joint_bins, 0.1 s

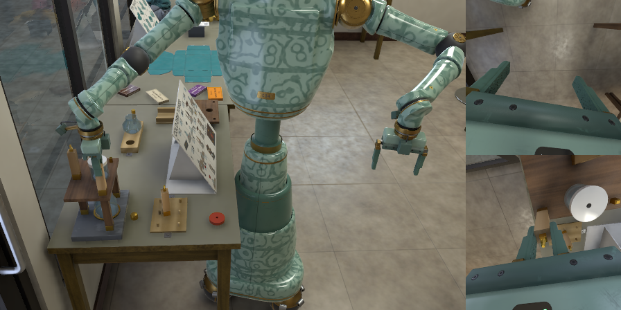R joints 47 37 -32 55 84 -111 -73, 517 -439 268, -1 1 -100, -94 -33 0, 23. L joints 25 77 -46 112 98 -91 58, 331 420 292, 0 0 -100, 0 100 0, 110. Torso joints 569. Base. Camera 1439 136 1051, -80 -15 -58, -20 98 3

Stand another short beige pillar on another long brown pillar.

128 128 128 127 128 129 127 0 128 127 128 128 128 127 128 255 128 128 128 128
